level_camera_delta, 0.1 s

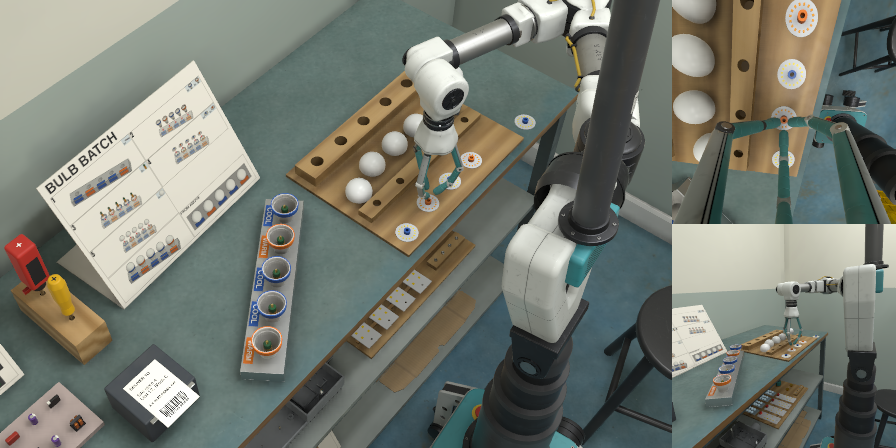R 194 1435 1207, 0 100 0, 49 0 -87, 13, tips 0 -12 200, 11 7 200, -11 6 200. Base. Camera 1488, 0 79 61, 100 0 0

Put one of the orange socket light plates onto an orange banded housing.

R500510499500500500506t500495500i504502500m496503500 B500500500
